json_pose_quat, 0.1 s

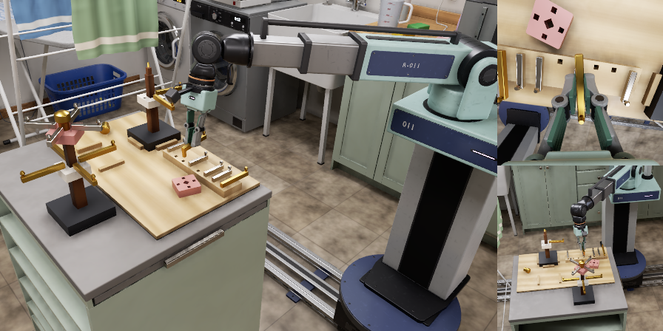R 644 -387 102, 23 4 -97, 20 -98 1, 9. Base. Camera 1222 390 635, -60 -60 -53, -72 69 4
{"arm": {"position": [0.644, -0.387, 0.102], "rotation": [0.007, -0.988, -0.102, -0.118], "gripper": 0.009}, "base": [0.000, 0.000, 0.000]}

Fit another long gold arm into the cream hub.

{"arm": {"position": [0.680, -0.459, 0.122], "rotation": [0.028, -0.947, -0.305, -0.095], "gripper": 0.000}}
